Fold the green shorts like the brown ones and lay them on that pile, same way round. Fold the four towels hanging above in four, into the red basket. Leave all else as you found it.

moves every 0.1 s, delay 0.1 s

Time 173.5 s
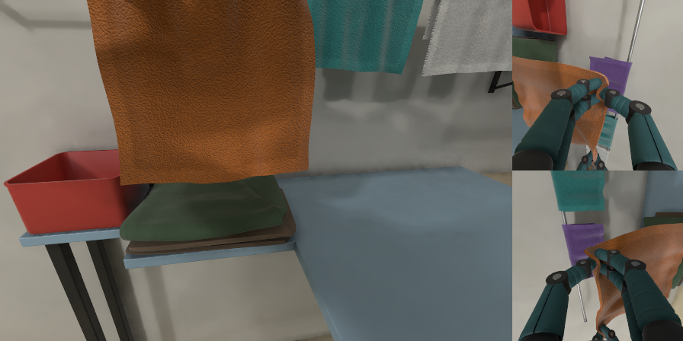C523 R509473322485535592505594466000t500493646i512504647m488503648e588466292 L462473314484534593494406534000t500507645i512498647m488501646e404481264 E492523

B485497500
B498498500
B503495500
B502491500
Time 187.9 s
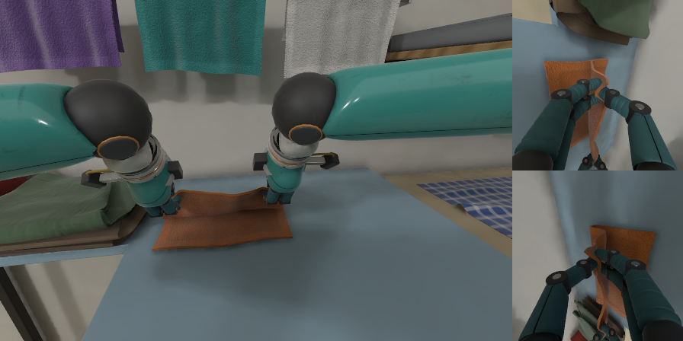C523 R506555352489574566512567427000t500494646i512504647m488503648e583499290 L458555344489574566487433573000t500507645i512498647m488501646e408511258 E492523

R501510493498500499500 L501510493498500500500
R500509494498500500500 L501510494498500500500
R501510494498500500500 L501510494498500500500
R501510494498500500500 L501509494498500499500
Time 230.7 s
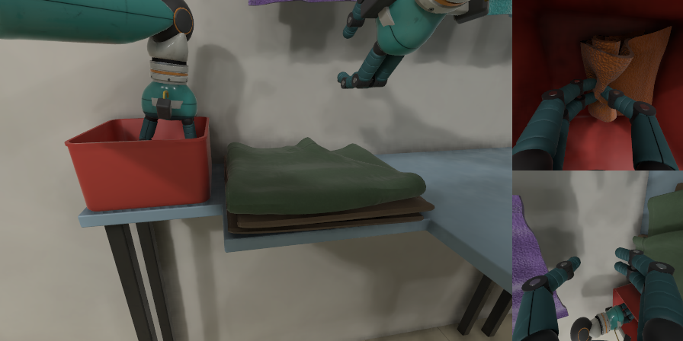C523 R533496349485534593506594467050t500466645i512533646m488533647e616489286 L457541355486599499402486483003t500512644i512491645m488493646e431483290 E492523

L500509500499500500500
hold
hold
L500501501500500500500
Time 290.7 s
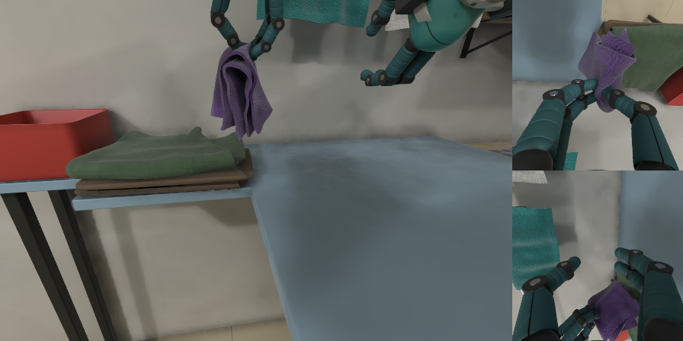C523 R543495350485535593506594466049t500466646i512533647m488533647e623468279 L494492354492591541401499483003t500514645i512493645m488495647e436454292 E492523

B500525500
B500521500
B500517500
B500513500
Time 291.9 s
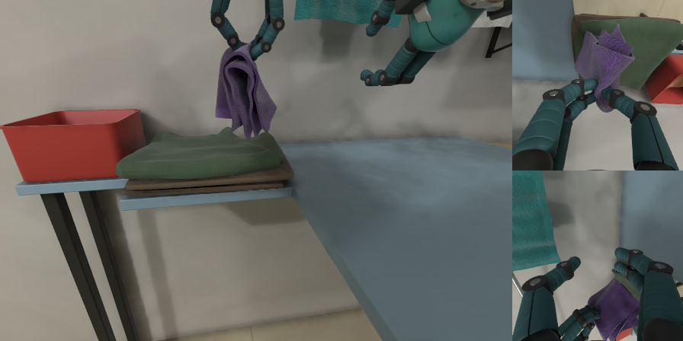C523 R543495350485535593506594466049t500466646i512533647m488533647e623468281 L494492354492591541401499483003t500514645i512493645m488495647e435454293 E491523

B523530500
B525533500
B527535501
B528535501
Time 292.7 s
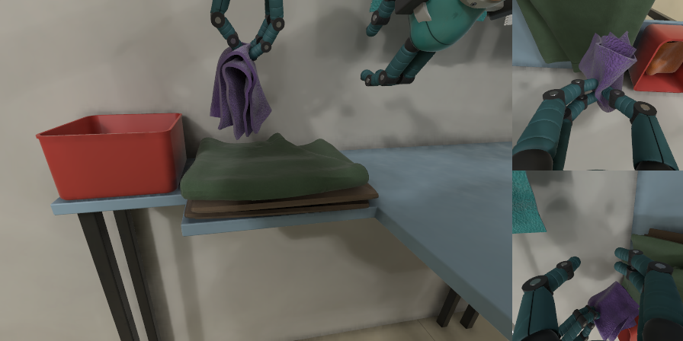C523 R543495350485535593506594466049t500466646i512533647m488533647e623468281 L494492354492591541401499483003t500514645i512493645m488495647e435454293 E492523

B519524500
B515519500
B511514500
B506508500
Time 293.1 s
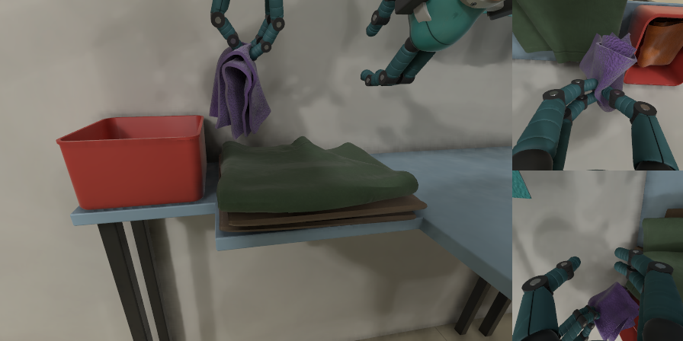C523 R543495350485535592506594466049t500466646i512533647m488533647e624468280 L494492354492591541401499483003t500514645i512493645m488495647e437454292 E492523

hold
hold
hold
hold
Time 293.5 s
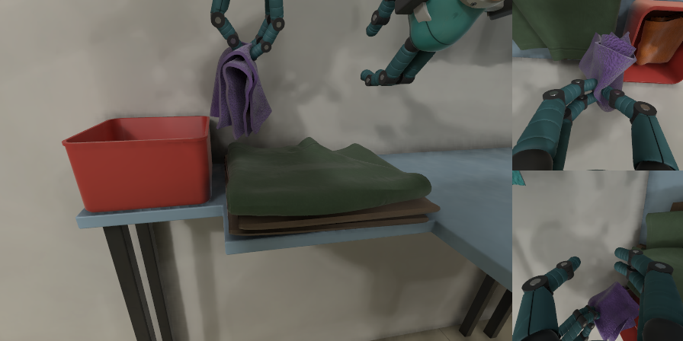C523 R543495350485535593506594466049t500466646i512533647m488533647e625468280 L494492354492591541401499483003t500514645i512493645m488495647e437454292 E492523

hold
hold
hold
hold
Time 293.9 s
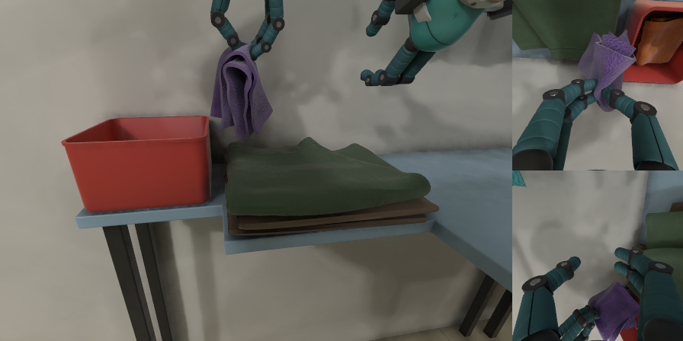C523 R543495350485535593506594466049t500466646i512533647m488533647e625468280 L494492354492591541401499483003t500514645i512493645m488495647e437454292 E492523

hold
hold
hold
hold
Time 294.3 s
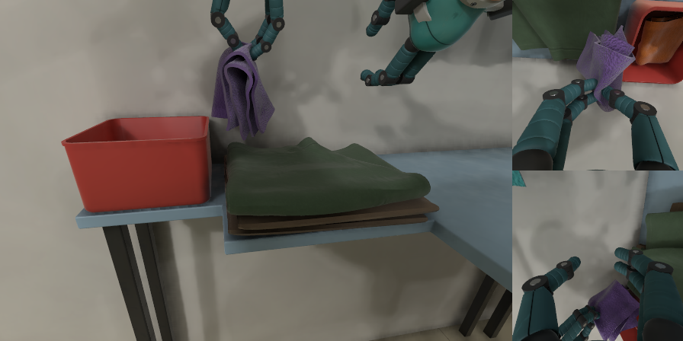C523 R543495350485535593506594466049t500466646i512533647m488533647e625468280 L494492354492591541401499483003t500514645i512493645m488495647e437454292 E492523

hold
hold
hold
hold
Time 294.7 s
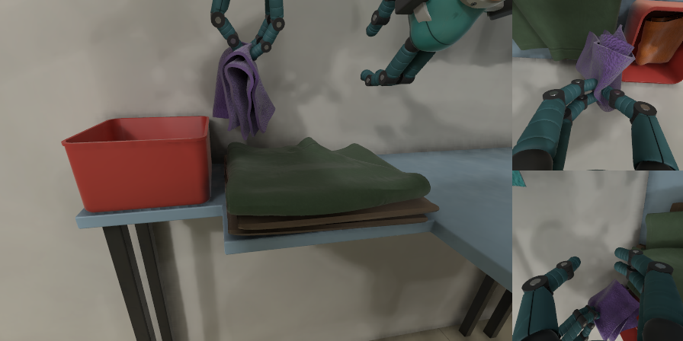C523 R543495350485535593506594466049t500466646i512533647m488533647e625468280 L494492354492591541401499483003t500514645i512493645m488495647e437454292 E492523

hold
hold
hold
hold
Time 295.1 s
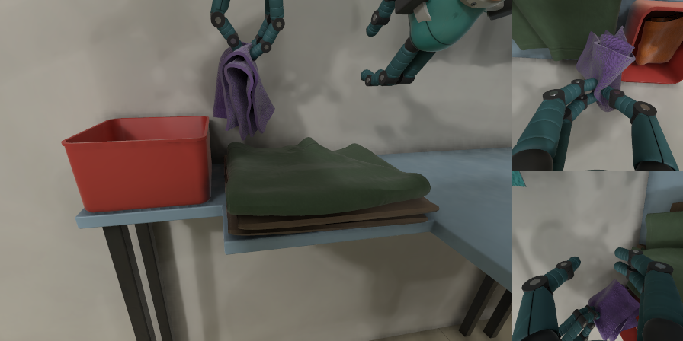C523 R543495350485535593506594466049t500466646i512533647m488533647e625468280 L494492354492591541401499483003t500514645i512493645m488495647e437454292 E492523

hold
hold
hold
hold
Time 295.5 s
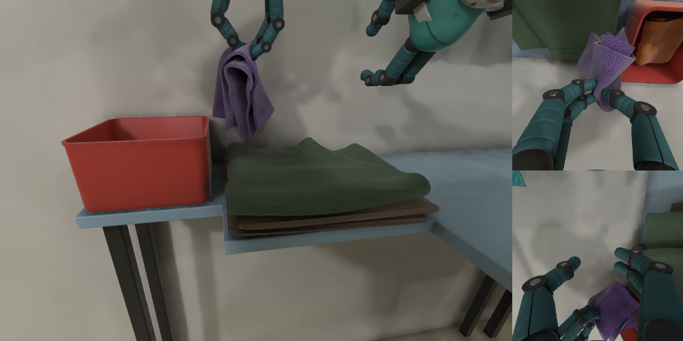C523 R543495350485535593506594466049t500466646i512533647m488533647e625468280 L494492354492591541401499483003t500514645i512493645m488495647e437454292 E492523

hold
hold
hold
hold
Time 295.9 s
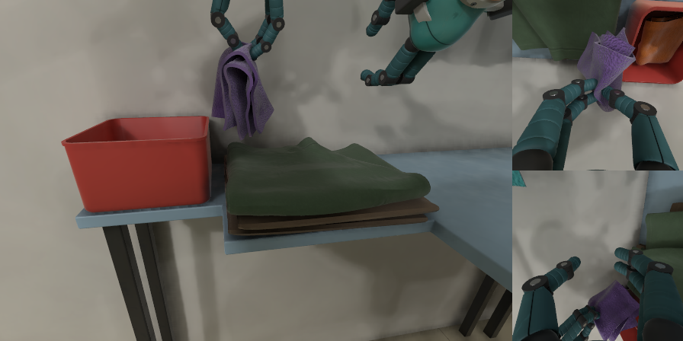C523 R543495350485535593506594466049t500466646i512533647m488533647e625468280 L494492354492591541401499483003t500514645i512493645m488495647e437454292 E492523

hold
hold
hold
L499504502
L498508503
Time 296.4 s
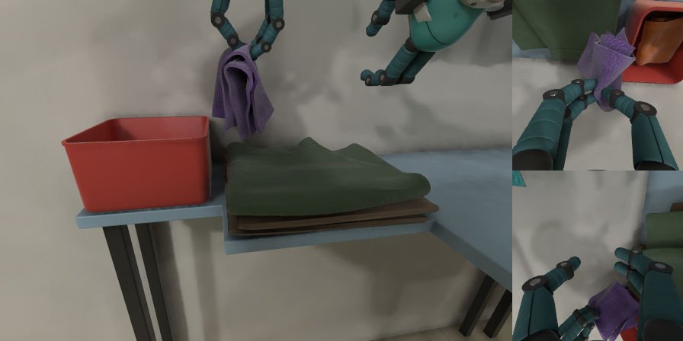C523 R543495350485535593506594466049t500466646i512533647m488533647e625468280 L494492354492591541401499483003t500514645i512493645m488495647e437454292 E492523

L497510504
L496510504
L494510504501500499500
L492510503500501498500
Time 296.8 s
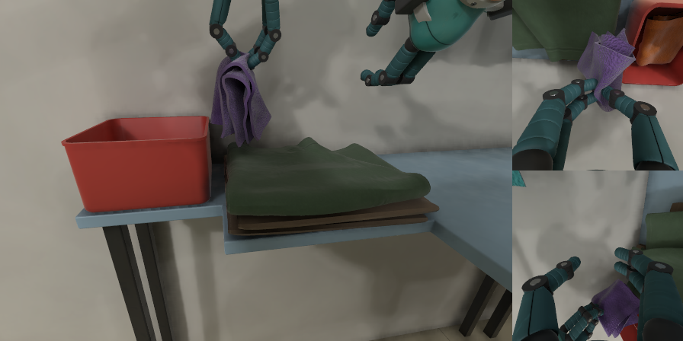C523 R543495350485535593506594466049t500466646i512533647m488533647e625468280 L493496356492591541401499483003t500514645i512493645m488495647e436456292 E492523

L488509502500501498500
L486509501499500497500
L485509500t500472484
L484509499498500498500
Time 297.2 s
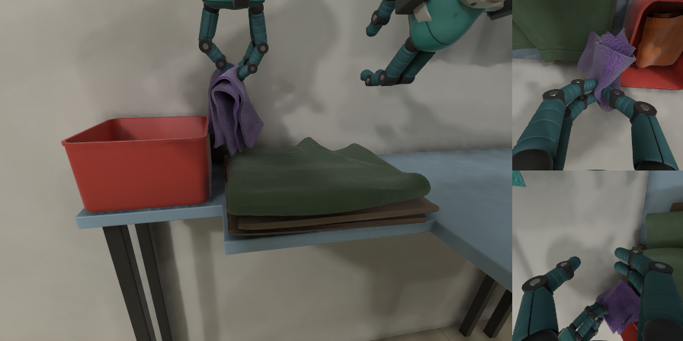C523 R543495350485535593506594466049t500466646i512533647m488533647e625468280 L487500357496591541401503484003t500514645i512493645m488495647e429460291 E492523

L483509499498500497500
L482509499498500497500
L482510499498500498500
L483510498497500498500
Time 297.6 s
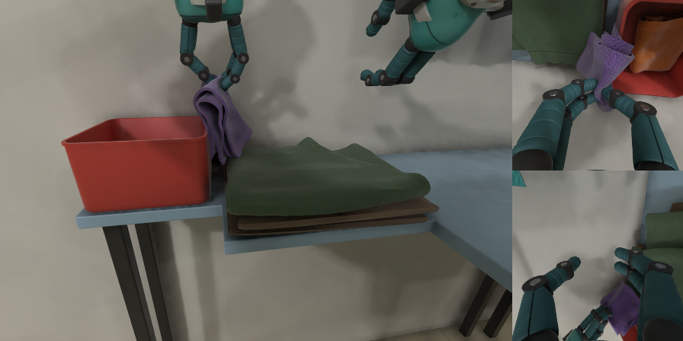C523 R543495350485535593506594466049t500466646i512533647m488533647e625468280 L481504356499592539401506484003t500513645i512493645m488495647e423463290 E492523

L483510498497500497500
L484510499497500498500
L484510499497500499500
L484511499497500499500
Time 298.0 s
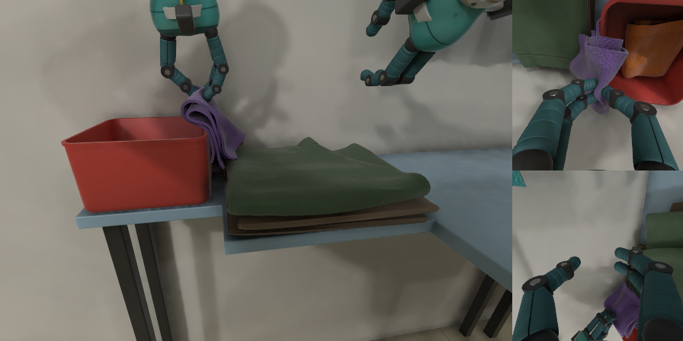C523 R543495350485535593506594466049t500466646i512533647m488533647e625468280 L473509355502594534402508484003t500513645i512493645m488495647e415467288 E492523

L485510499497501499500
L486510499496501499500e491502496
L487509499496500499500
L489509499497500499500
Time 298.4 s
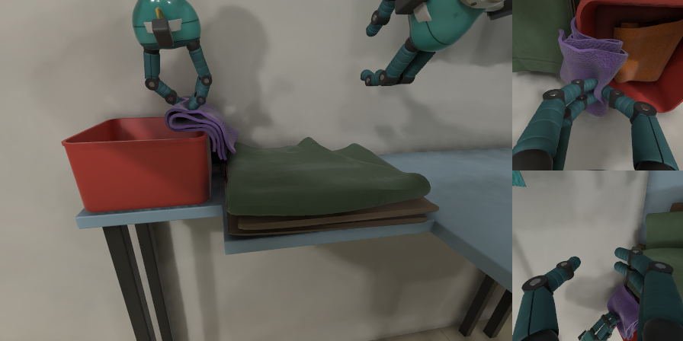C523 R543495350485535593506594466049t500466646i512533647m488533647e625468280 L467513354504595530402509484003t500513645i512493645m488495647e412468286 E492523

L490509499497500499500
L490508499
L491507500498500499500
L493506500
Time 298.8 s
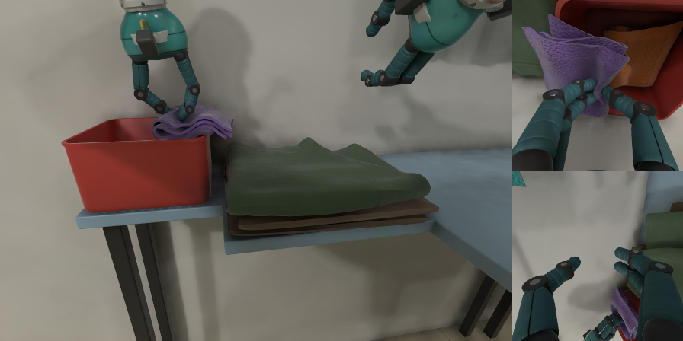C523 R543495350485535593506594466049t500466646i512533647m488533647e625468280 L462517354506596526402510484003t500513645i512493645m488495647e409470285 E492523

L496503500499500500500
hold
L500500500
hold
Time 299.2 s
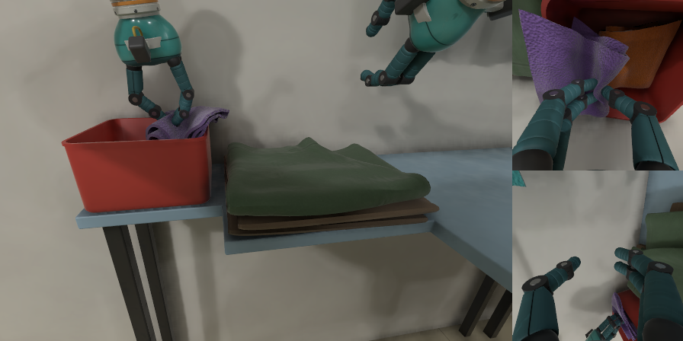C523 R543495350485535593506594466049t500466646i512533647m488533647e625468280 L461518354506597524402510484003t500513645i512493645m488495647e408471285 E492523

hold
hold
hold
hold
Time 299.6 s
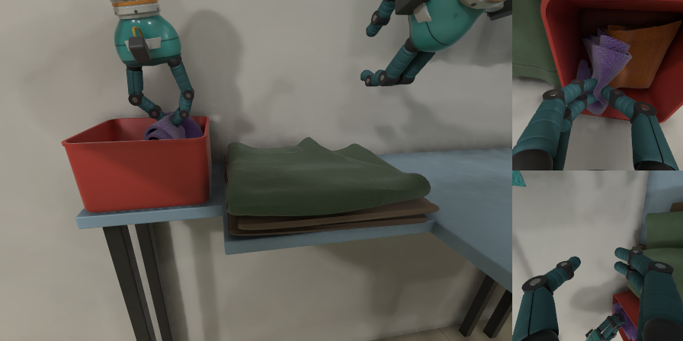C523 R543495350485535593506594466049t500466646i512533647m488533647e625468280 L461519354506597524402510484003t500513645i512493645m488495647e408471285 E492523

L499500500
hold
hold
hold
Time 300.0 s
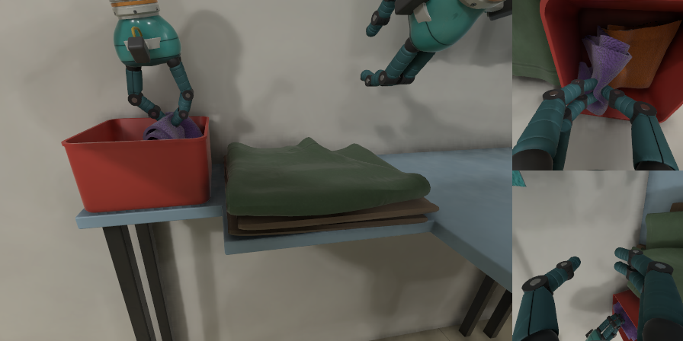C523 R543495350485535593506594466049t500466646i512533647m488533647e625468280 L460519354506597524402510484003t500513645i512493645m488495647e408471284 E492523

hold
L496500500499500500500
L492501499
L489502499499500499500
L487502498499500498500
L486503498498500499500
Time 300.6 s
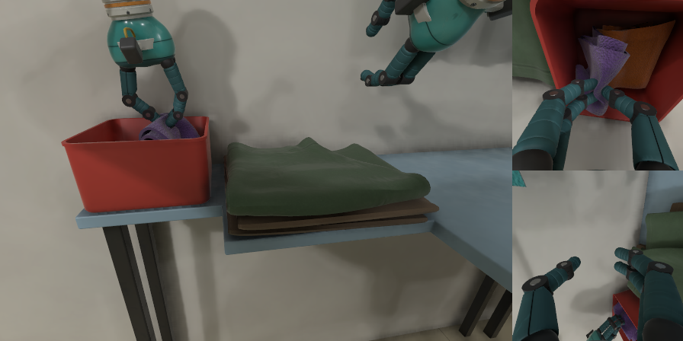C523 R543495350485535593506594466049t500466646i512533647m488533647e625468280 L458519353507597523402511484003t500513645i512493645m488495647e406471284 E492523

L485505499498501499500
L485506499498500499500
L486507498498500499500
L487507498498500500500
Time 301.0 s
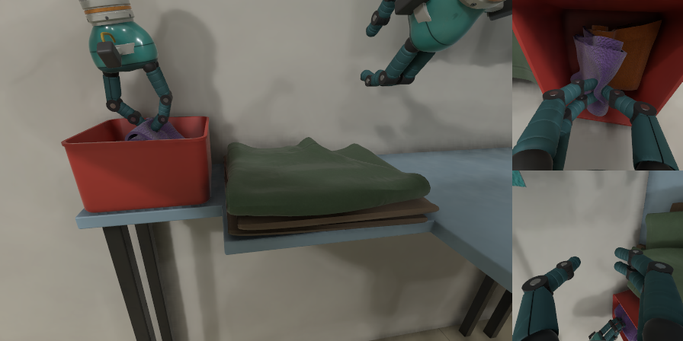C523 R543495350485535593506594466049t500466646i512533647m488533647e625468280 L451521352509597520402512484003t500513645i512493645m488495647e402472281 E492523

L488508499498500500500
L491508499
L493506499499500500500
L496503499
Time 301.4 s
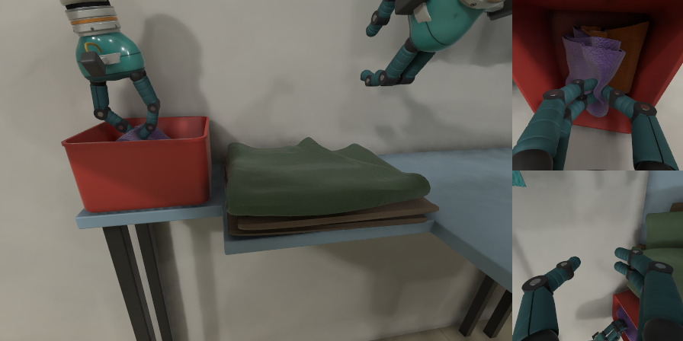C523 R543495350485535593506594466049t500466646i512533647m488533647e625468280 L446524351509598518402512484003t500513645i512493645m488495647e400474280 E492523

hold
hold
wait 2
L501502501499501500500
L502505501498501500500
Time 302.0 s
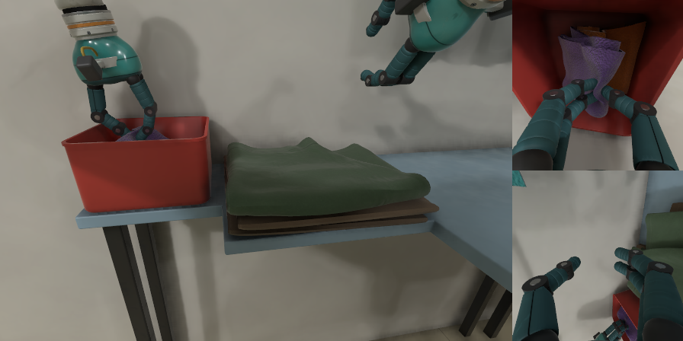C523 R543495350485535593506594466049t500466646i512533647m488533647e625468280 L445525351509598517402512483003t500513645i512493645m488495647e400474279 E492523

L502507500498500500500
L502508500498500500500
L501509500497500500500
L502510500497500501500
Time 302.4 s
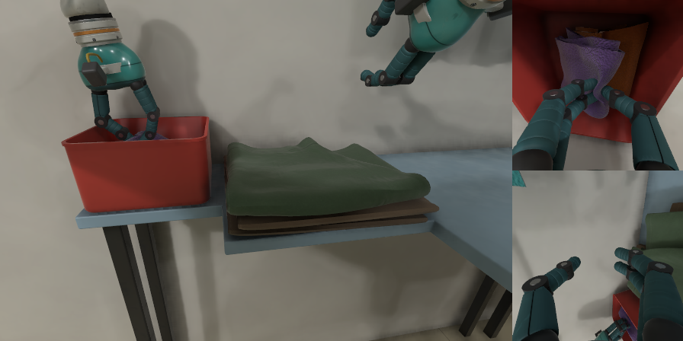C523 R543495350485535593506594466049t500466646i512533647m488533647e625468280 L446528351509599514402512484003t500513645i512493645m488495647e402476281 E492523

L502510501497501501500
L502509501497501501500
L501509500497500500500
L502509500498500500500
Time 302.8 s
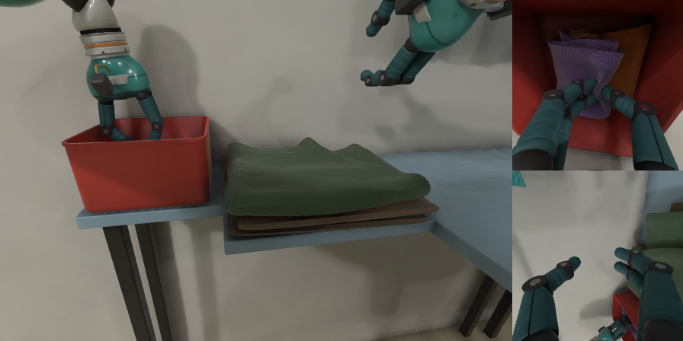C523 R543495350485535593506594466049t500466646i512533647m488533647e625468280 L447532352508599509402510484003t500513645i512493645m488495647e405478282 E492523

L502508500498500501500
L501505501498500501500
L500503501
hold
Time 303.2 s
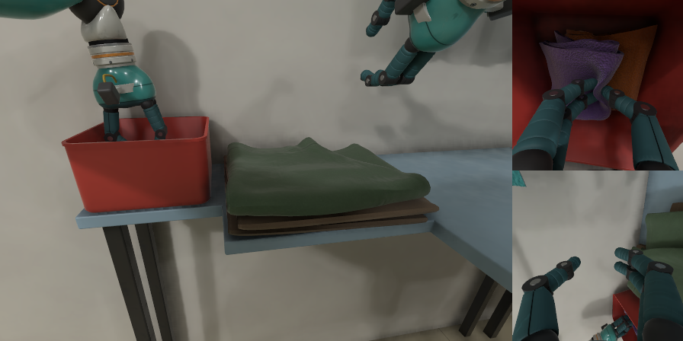C523 R543495350485535593506594466049t500466646i512533647m488533647e625468280 L447535352508599507402509484003t500513645i512493645m488495647e407478283 E492523

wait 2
L500501500t500475486i500515492m500521488
L501501500t500488493i500504497m500506494
Lt500504499i500490501m500489499
Lt500510501i500486502m500483500
